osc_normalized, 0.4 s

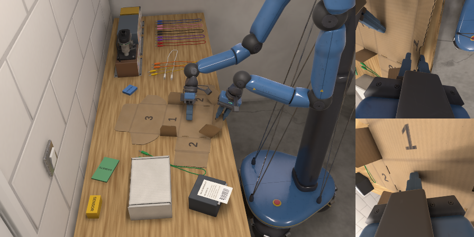R 559 33 877, 12 52 -84, -17 -83 -54, 0. L 418 97 929, 36 -7 -93, -91 19 -36, 20. Base. Camera 650 1352 2056, -2 -75 -67, -100 7 -5

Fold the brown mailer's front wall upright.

[0.000, 0.000, 0.000, 0.000, 0.000, 0.000, 1.00, 0.135, -0.029, 0.032, 0.077, 0.349, 0.000, 0.69, 0.000, 0.000, 0.000]
